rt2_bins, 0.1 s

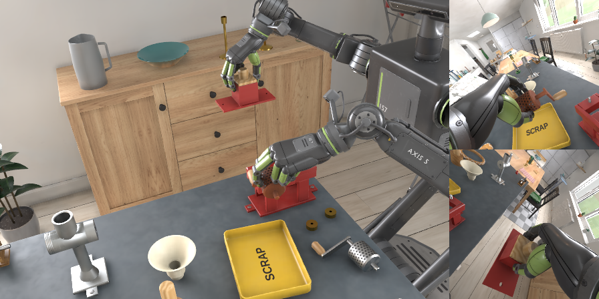R 470 -202 225, 0 0 -100, 100 0 0, 52, tips 15 12 124, 23 79 125, 7 79 126, -10 43 56, -22 42 51. L 573 207 206, 32 -26 -91, -93 10 -35, 41, tips 15 -18 124, 24 -74 126, 6 -75 125, -10 -43 56, -22 -42 51. Base. Camera 870 861 779, -24 -79 -56, -93 35 -8

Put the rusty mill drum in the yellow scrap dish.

0 128 128 128 128 128 128 155 128 128 128 128 128 128 128 128 128 128 128 128 128 128 128 135 139 114 121 120 124 184 128 128 128 128 128 128 128 128 128 128 128 128 128 128 128 128 128 128
